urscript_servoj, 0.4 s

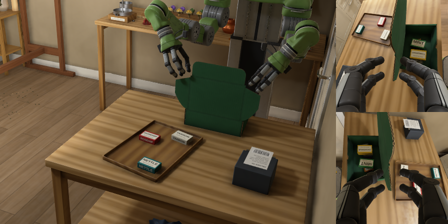R joints 9 67 32 24 89 -136 62, 733 -144 230, 25 56 -79, 97 -13 21, 32, tips 18 -24 146, 18 24 146, -18 24 146, -18 -24 146. L joints 8 62 41 18 86 -133 62, 728 144 230, 27 -55 -79, -96 -17 -21, 31, tips 18 23 147, 18 -24 147, -18 -24 147, -18 24 147. Torso joints 558. Base. Camera 2108 322 808, -83 -31 -46, -37 93 5
servoj([0.1488, 1.1643, 0.5517, 0.4210, 1.5527, -2.3659, 1.0870]) # right
rq_move(191) # right
set_thumb([0.018, -0.024, 0.146]) # right
set_index([0.018, 0.024, 0.146]) # right
set_middle([-0.018, 0.024, 0.146]) # right
set_ring([-0.018, -0.024, 0.146]) # right
servoj([0.1451, 1.0885, 0.7194, 0.3210, 1.4995, -2.3152, 1.0769]) # left
rq_move(192) # left
set_thumb([0.018, 0.023, 0.147]) # left
set_index([0.018, -0.024, 0.147]) # left
set_middle([-0.018, -0.024, 0.147]) # left
set_ring([-0.018, 0.024, 0.147]) # left
set_torso([0.558])
set_base([0.000, 0.000, 0.0000])

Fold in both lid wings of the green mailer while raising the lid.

servoj([0.1487, 1.1340, 0.5503, 0.4400, 1.5388, -2.3494, 1.0686]) # right
rq_move(190) # right
servoj([0.1452, 1.0468, 0.7301, 0.3414, 1.4887, -2.3016, 1.0616]) # left
set_thumb([0.018, 0.024, 0.147]) # left
set_index([0.018, -0.024, 0.146]) # left
set_middle([-0.018, -0.024, 0.146]) # left
set_ring([-0.018, 0.024, 0.146]) # left
set_base([0.000, 0.000, 0.0003])
